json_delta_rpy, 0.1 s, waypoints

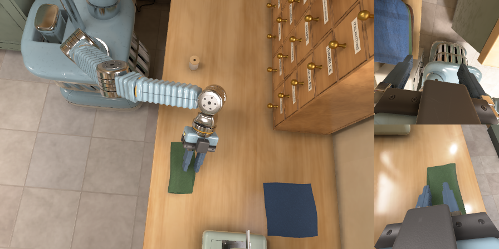R 520 -651 38, -15 -74 -66, -97 -1 23, 26. L 425 202 92, 0 0 -100, 0 -100 0, 94. Camera 460 -769 870, 4 29 -96, 99 8 7

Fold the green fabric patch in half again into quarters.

{"right": {"position": {"x": 5.2, "y": 6.2, "z": 8.0}, "rotation": {"roll": 1.5, "pitch": -1.0, "yaw": 2.5}, "grip": 0.45}, "left": {"position": {"x": 0.1, "y": 0.2, "z": -0.1}, "rotation": {"roll": -0.1, "pitch": -0.1, "yaw": 0.0}}}
